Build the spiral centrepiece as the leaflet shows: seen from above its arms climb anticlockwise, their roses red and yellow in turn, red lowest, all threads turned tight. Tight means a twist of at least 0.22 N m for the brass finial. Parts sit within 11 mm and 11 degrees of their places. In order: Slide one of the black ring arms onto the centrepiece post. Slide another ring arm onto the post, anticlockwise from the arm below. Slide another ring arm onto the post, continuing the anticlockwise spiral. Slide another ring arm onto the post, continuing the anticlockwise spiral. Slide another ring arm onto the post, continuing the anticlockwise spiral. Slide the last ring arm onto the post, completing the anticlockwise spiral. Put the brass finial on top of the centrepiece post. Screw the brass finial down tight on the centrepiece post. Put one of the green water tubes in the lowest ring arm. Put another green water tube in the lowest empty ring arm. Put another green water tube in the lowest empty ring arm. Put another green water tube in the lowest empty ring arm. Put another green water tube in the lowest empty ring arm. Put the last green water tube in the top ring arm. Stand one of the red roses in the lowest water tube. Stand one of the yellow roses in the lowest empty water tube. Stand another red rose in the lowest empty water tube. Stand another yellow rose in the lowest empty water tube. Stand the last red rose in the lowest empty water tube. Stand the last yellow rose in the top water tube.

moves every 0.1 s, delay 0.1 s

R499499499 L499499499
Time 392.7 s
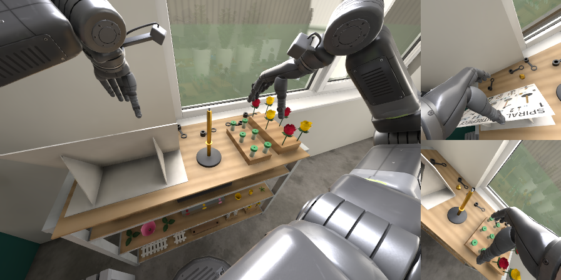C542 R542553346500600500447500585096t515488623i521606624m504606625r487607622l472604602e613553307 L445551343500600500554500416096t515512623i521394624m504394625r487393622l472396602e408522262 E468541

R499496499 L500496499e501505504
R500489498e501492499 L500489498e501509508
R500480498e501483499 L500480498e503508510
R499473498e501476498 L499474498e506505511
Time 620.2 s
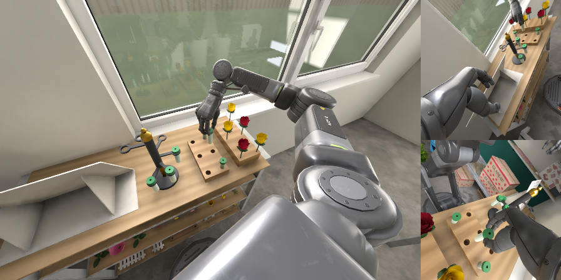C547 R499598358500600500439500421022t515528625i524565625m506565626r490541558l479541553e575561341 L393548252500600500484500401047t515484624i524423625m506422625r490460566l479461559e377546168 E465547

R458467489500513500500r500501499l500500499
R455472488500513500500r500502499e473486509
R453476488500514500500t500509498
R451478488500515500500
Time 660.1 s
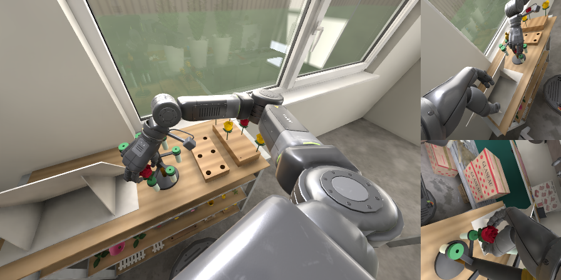C547 R448601309476596516444499417041t515517624i523573625m506574625r490541561l478540555e544565347 L393548252500600500484500401047t515484624i524423625m506422625r490460566l479461559e378546168 E465547

Rt500497500i500504500m500503500
Rt500494500i500507500m500507500r500500502l500500502
Rt500496500
Rt500497500
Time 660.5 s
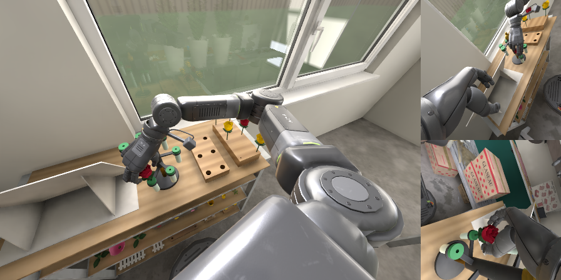C547 R448601309476596516443499417051t515513624i523579625m506580626r490541562l478540556e544565347 L393548252500600500484500401047t515484624i524423625m506422625r490460566l479461559e378546168 E465547

Ri500502500r500500502l500500502
Rr500500502
Rr500500502
R501496501r500500502l501500501
R501490501
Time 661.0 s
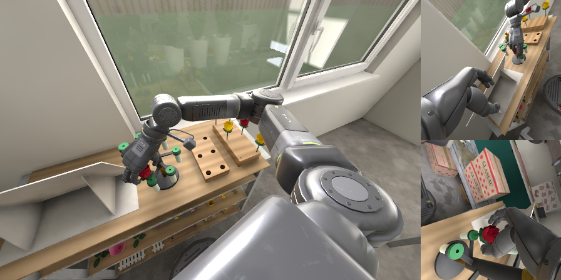C547 R448601309476596516443499417056t515511624i524582625m506582625r490541565l478539559e544565347 L393548252500600500484500401047t515484624i524423625m506422625r490460566l479461559e378546168 E465547

R501481500r500499501
R501473500
R504471502
R511474505
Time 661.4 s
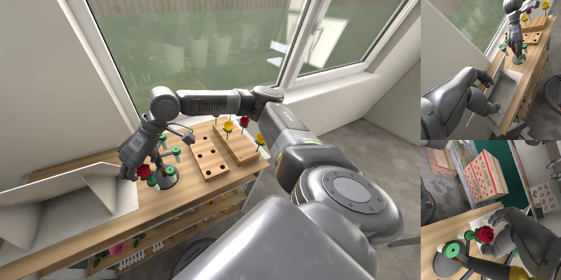C547 R448594309475596516443499418056t515511624i524582625m506582625r490540566l479539559e543562347 L393548252500600500484500401047t515484624i524423625m506422625r490460566l479461559e378546168 E465547

R523481511t500497500i500503500m500503500
R536489519
R546495524e547498494
R550499525499500499500e554500491
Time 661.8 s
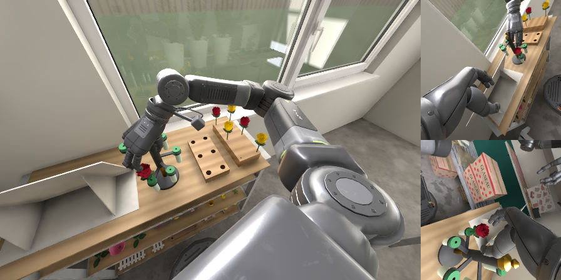C547 R456586313475596516443499417060t515509624i524584625m506584625r490540566l479539559e551559347 L394548252500600500484500401047t515484624i524423625m506422625r490460566l479461559e378546168 E465547

R550500526e552499487
R549502527
R547501530500500499500
R545504532
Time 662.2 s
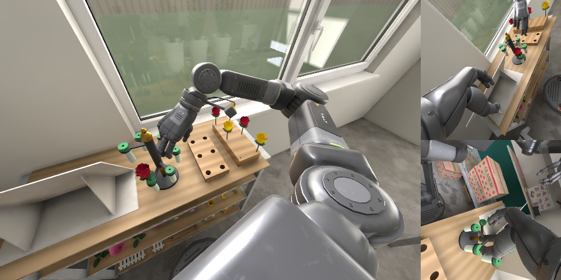C547 R476586324476596515443499418061t515508624i524585625m506585625r490540566l479539559e573559342 L393548252500600500484500401047t515484624i524423625m506422625r490460566l479461559e378546168 E465547

R543503535
R542503537500500499500
R540502540
R537502542500500498500
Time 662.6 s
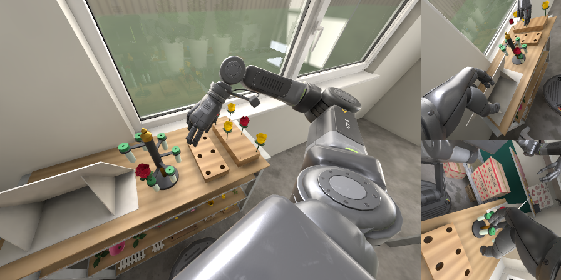C547 R494587338476596515443499417062t515508624i524585625m506585625r490540566l479539559e588559334 L393548252500600500484500401047t515484624i524423625m506422625r490460566l479461559e378546168 E465547

R534503543
R532503544e503497498
R531504546e499497501
R530506546500500499500e496500503
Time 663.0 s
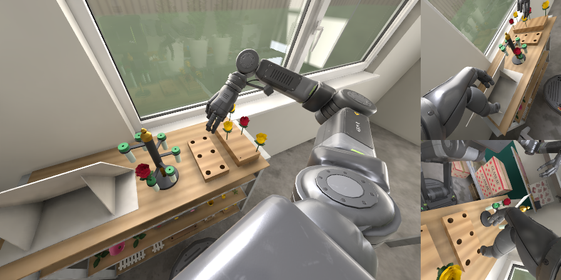C547 R509589355478596515444500417062t515508624i524585625m506585625r490540566l479539559e593558331 L393548252500600500484500401047t515484624i524423625m506422625r490460566l479461559e378546168 E465547

R528510542e493503505
R523514534e493504505
R515517524e495502504
R506517511
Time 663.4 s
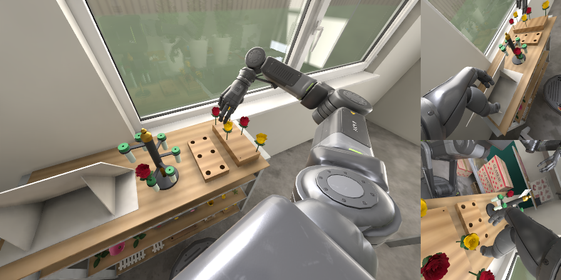C547 R520593372478596514444499417062t515508624i524585625m506585625r490540566l479539559e591559332 L393548252500600500484500401047t515484624i524423625m506422625r490460566l479461559e378546168 E465547

R501511503
hold
R500501499
hold
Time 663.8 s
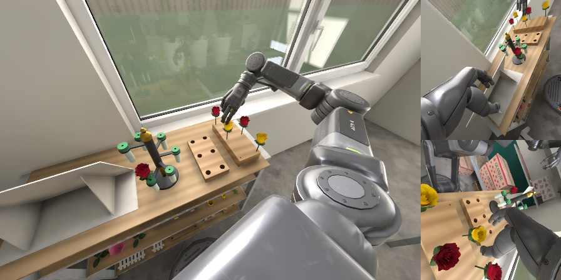C547 R522597376478596515444500417062t515508624i524585625m506585625r490540566l479539559e590559333 L393547252500600500484500401047t515484624i524423625m506422625r490460566l479461559e377546168 E465547

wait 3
R498499499
R497499499
R498499499
hold
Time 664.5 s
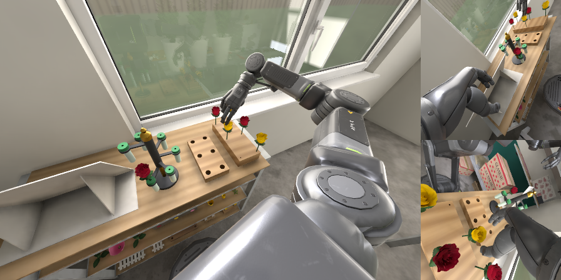C547 R521597375478597515444500417062t515508624i524585625m506585625r490540566l479539559e590559333 L393547252500600500484500401047t515484624i524423625m506422625r490460566l479461559e377546168 E465547

hold
R500505499
R500511499
R501518499
R501522500t500504500i500497500m500497500
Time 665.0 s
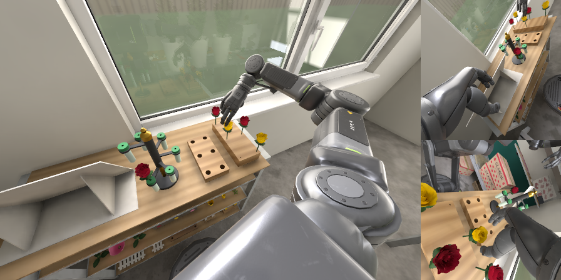C547 R521600375478597515444500417062t515508624i524585625m506585625r490540566l479539559e590560332 L393547252500600500484500401047t515484624i524423625m506422625r490460566l479461559e377546168 E465547

R500520500t500506500i500494500m500495500
R500515500m500495500
R500508500t500505500i500495500m500495500
Rt500504500i500495500m500495500
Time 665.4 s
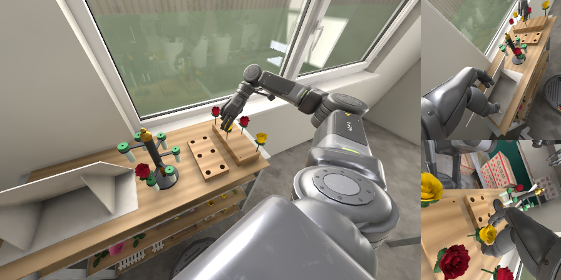C547 R522608375478597515444500417052t515513624i524580625m506581625r490540566l479539559e591561332 L393547252500600500484500401047t515484624i524423625m506422625r490460566l479461559e377546168 E465547

Rt500504500m500495500
Rt500504500i500496500m500495500
Rt500499500i500499500m500495500
Rt500502500m500499499
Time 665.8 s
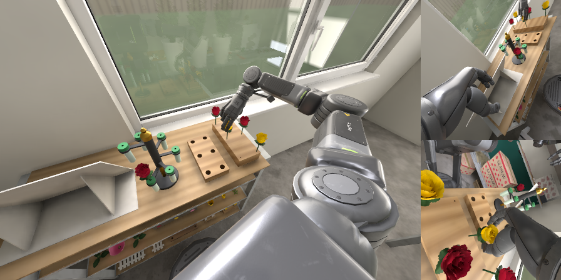C547 R522609375478597515444500417045t515516624i524576625m506576626r490540566l479539559e591562332 L393547252500600500484500401047t515484624i524423625m506422625r490460566l479461559e377546168 E465547

Rt500505499i500499500m500499499r500501498l500500498
Rt500507499r500500497
Rt500505500m500498500l500500497
Ri500498500r500500497
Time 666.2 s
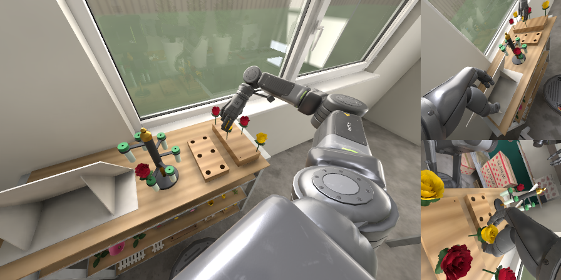C547 R522608375478597515444500417043t515517624i524575625m506576625r490540564l479539558e591562332 L393547252500600500484500401047t515484624i524423625m506422625r490460566l479461559e377546168 E465547

Rm500497500l500501498
Ri500497500
hold
Rt500505499m500497499r500501499
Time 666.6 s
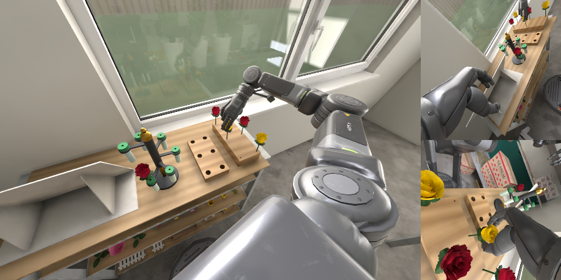C547 R522608375478597515444500417043t515517625i524575625m506575626r490540562l478540555e591562332 L393547252500600500484500401047t515484624i524423625m506422625r490460566l479461559e377546168 E465547

hold
R499498499
R499492499
R500484500
R500476500
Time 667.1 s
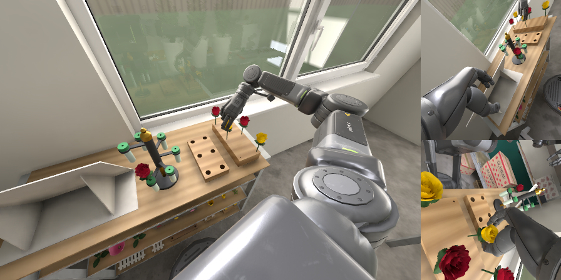C547 R521607375478597515444500417041t515518624i524574625m506574625r490541561l478540555e591561332 L393547252500600500484500401047t515484624i524423625m506422625r490460566l479461559e377546168 E465547

R500469500
R499465499
R498462499
R495457495
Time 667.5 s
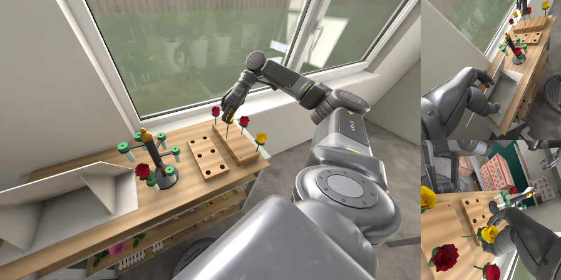C547 R521594375478596515444500417041t515518624i524574625m506574625r490541561l478540555e590559332 L393547252500600500484500401047t515484624i524423625m506422625r490460566l479461559e377546168 E465547

R490452489
R481453480e493489505
R473458472e492487506
R466468466499500500500
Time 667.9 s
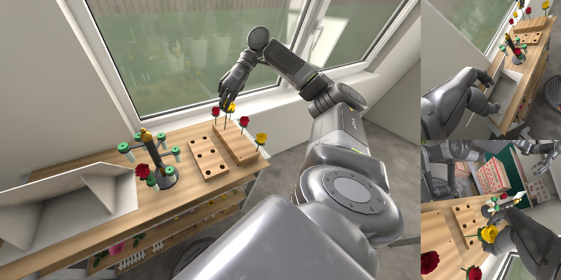C547 R516576369478596515444500417041t515518624i524574625m506574625r490541561l478540555e588556334 L393548252500600500484500401047t515484624i524423625m506422625r490460566l479461559e377546168 E465547

R464478462
R461486460
R460492459
R460497458499500501500
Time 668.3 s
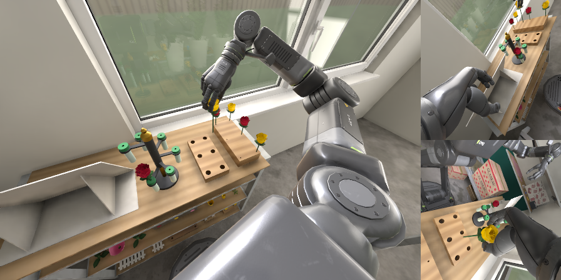C547 R501568354479597514443500418041t515518624i524574625m506574625r490541561l478540555e583553337 L393548252500600500484500401047t515484624i524423625m506422625r490460566l479461559e378546168 E465547

R460499458e483497509
R460501458
R459502458
R460503459t501503500i499498500
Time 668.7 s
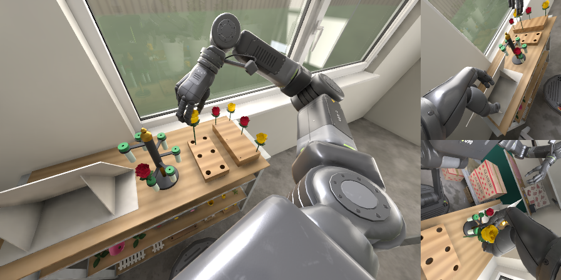C547 R484568337479597514443499418041t515518624i524574625m506574625r490541561l478540555e575552341 L393548252500600500484500401047t515484624i524423625m506422625r490460566l479461559e378546168 E465547

R461503460
R465504463499500502500
R470505467e471496506
R480507478t500505499i500497499m500498500
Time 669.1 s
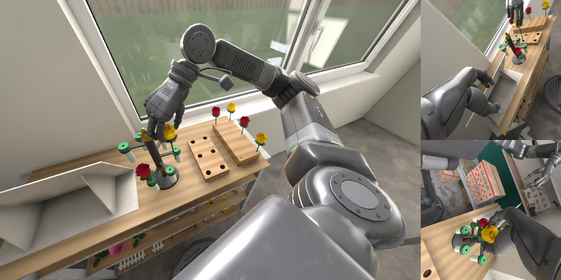C547 R469570320478597513443498418041t515518624i523574626m506574625r490541561l478540555e562552346 L393548252500600500484500401047t515484624i524423625m506422625r490460566l479461559e378546168 E465547

R490507489
R498506497
hold
hold
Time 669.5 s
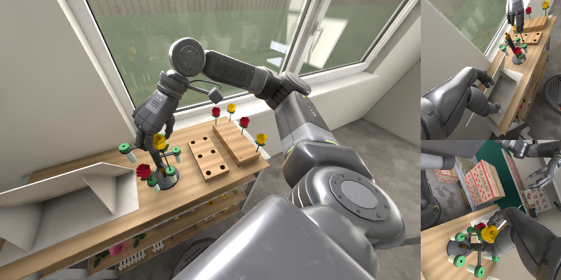C547 R465573316477597513443498418040t515519624i523573625m506574625r490541561l478540555e557553347 L393549252500600500484500401047t515484624i524423625m506422625r490460566l479461559e378546168 E465547

hold
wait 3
R502500501
hold
hold
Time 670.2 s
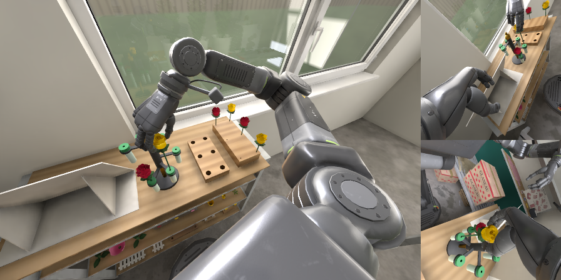C547 R465573316477596513443498418040t515519624i523573625m506574625r490541561l478540555e557553347 L393549252500600500484500401047t515484624i524423625m506422625r490460566l479461559e378546168 E465547

hold
R500499500
R498500500
R498502500
R500504500
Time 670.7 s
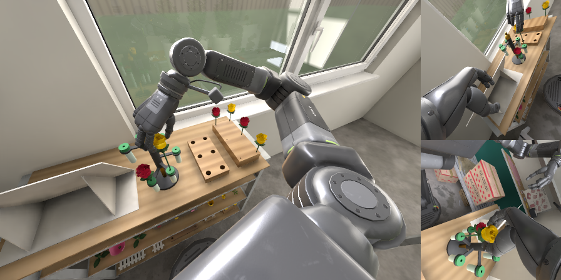C547 R464573316477596513443498418040t515519624i523573625m506574625r490541561l478540555e557553347 L393549252500600500484500401047t515484624i524423625m506422625r490460566l479461559e378546168 E465547

R501505500
R502506501
R502507500
R502510500
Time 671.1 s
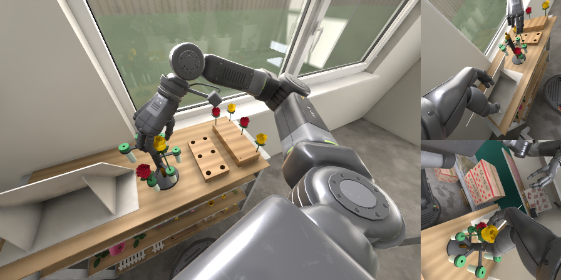C547 R464575316477596513443498418040t515519624i523573625m506574625r490541561l478540555e557554347 L393549252500600500484500401047t515484624i524423625m506422625r490460566l479461559e378546168 E465547

R502515499501500501500
R503519498
R503522498501500501500
R502523500501500501500
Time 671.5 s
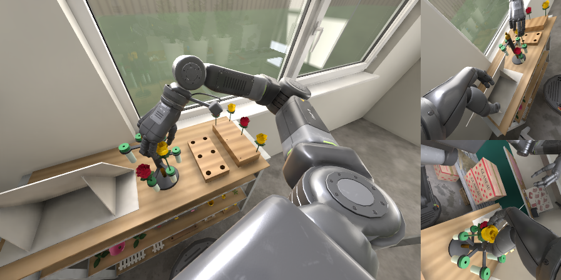C547 R465581316476596514443498418040t515519624i523573625m506574625r490541561l478540555e559557346 L393549252500600500484500401047t515484624i524423625m506422625r490460566l479461559e378546168 E465547

R501524500
R501524500
R501519500e504505499
R501512500
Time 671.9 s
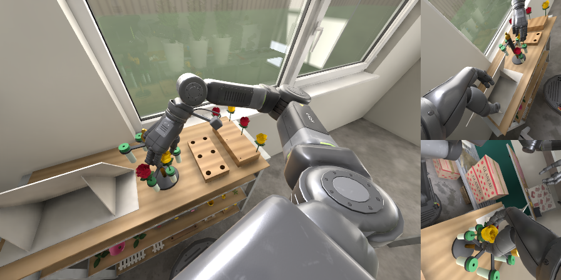C547 R465591316476596515443498418040t515519624i523573625m506574625r490541561l478540555e561562345 L393549252500600500484500401047t515484624i524423625m506422625r490460566l479461559e378546168 E465547

R501506500
hold
hold
hold
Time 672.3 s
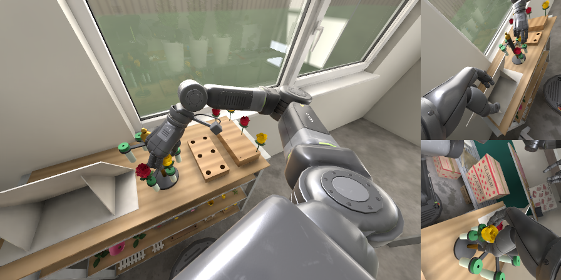C547 R465594316476596515443498418040t515519624i523573625m506574625r490541561l478540555e562562345 L393548252500600500484500401047t515484624i524423625m506422625r490460566l479461559e378546168 E465547

Rt500502500i500499500m500499500
Rt500499500i500500501m500499500
Ri500501500m500501500
Rt500498500i500502500m500502500
Rt500498500i500503499m500503500
Rt500497500i500503500m500503500
Rt500494500i500506500m500507500r500500502l500500501
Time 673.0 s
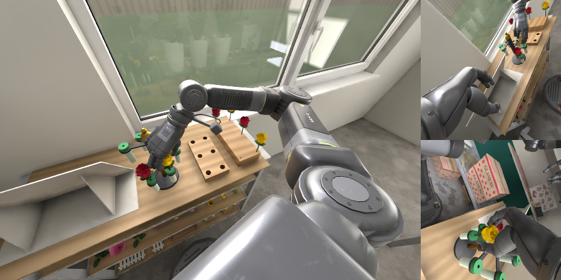C547 R465594316476596515443498418045t515516624i523576625m507576626r490541561l478540555e562562345 L393548252500600500484500401047t515484624i524423625m506422625r490460566l479461559e378546168 E465547

Rt500495500i500506500l500500502
hold
Ri500502500r500500502l500500502
hold
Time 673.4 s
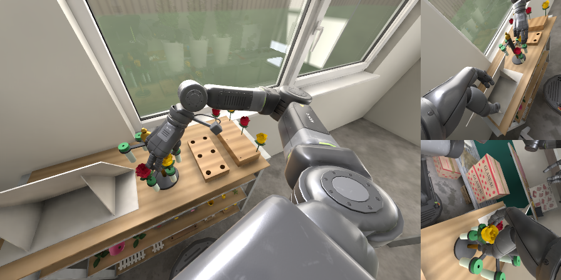C547 R465594316476596515443498418056t515511624i523582625m507582626r490541563l478540557e562562345 L393548252500600500484500401047t515484624i524423625m506422625r490460566l479461559e378546168 E465547

Rr500500502
R501495501l500499501
R501489501r500499501
R501481500r500499501
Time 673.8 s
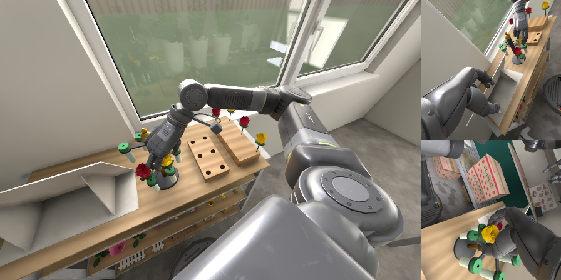C547 R465593316476596515443498418056t515511624i523582625m507582626r490541565l478540558e562562345 L393548252500600500484500401047t515484624i524423625m506422625r490460566l479461559e378546168 E465547

R500473500l501500501
R503472503l501500501
R510477508
R520486517500501500500t500497500i500503500m500503499
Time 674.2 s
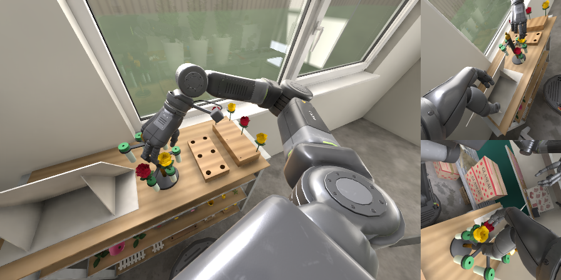C547 R466583317475596515444498418057t515511624i523582625m507582626r490540566l479540559e561558346 L393548252500600500484500401047t515484624i524423625m506422625r490460566l479461559e378546168 E465547

R531494527500502500500m500503499
R540501534500503499500m500503500
R543504537500503499500e544498483
R544506537499503499500
